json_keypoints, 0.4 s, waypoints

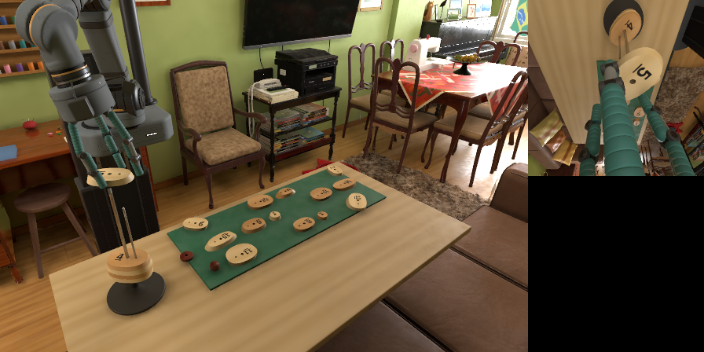R 510 -82 1173, 9 18 -98, -72 -67 -19, 73. Base. Camera 1218 -214 1526, -70 51 -49, 59 81 -1
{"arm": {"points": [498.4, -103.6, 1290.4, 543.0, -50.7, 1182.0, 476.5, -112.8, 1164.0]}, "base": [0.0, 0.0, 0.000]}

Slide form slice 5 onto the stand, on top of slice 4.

{"arm": {"points": [506.0, -112.6, 1194.5, 547.9, -65.4, 1083.5, 481.0, -119.5, 1069.5]}, "base": [0.0, 0.1, 0.000]}
